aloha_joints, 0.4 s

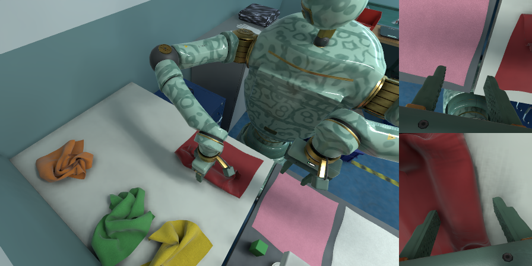R joints 112 30 -107 103 119 -90 9, 512 -120 808, -1 -1 -100, 100 -1 -1, 70. L joints 131 36 -105 124 136 -95 111, 423 122 923, 0 0 -100, -2 -100 0, 51. Torso joints 189. Base. Camera 773 7 1405, -51 -32 -79, -57 82 4
[2.290, 0.629, -1.826, 2.164, 2.378, -1.659, 1.945, 0.46, 1.960, 0.527, -1.873, 1.805, 2.084, -1.573, 0.163, 0.64, 0.189, 0.000, 0.000, 0.000]

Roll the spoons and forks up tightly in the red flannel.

[2.290, 0.629, -1.827, 2.162, 2.378, -1.660, 1.943, 0.46, 1.934, 0.528, -1.876, 1.805, 2.046, -1.553, 0.161, 0.64, 0.189, 0.000, 0.000, 0.000]
